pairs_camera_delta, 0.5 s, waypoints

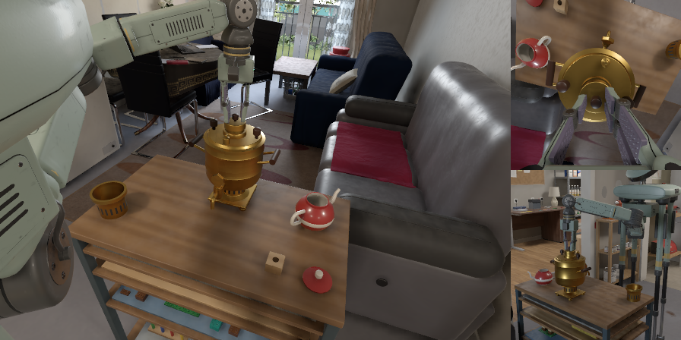R -53 -151 746, -6 82 56, -100 -7 0, 30. Base. Camera 583, 6 -83 -56

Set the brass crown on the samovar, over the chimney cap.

position x=-16 y=-31 z=-26 rotation rx=-0.4 ry=-0.2 rz=+0.2 grip=+40 | base forward=+0 left=+0 turn_left=+0.0
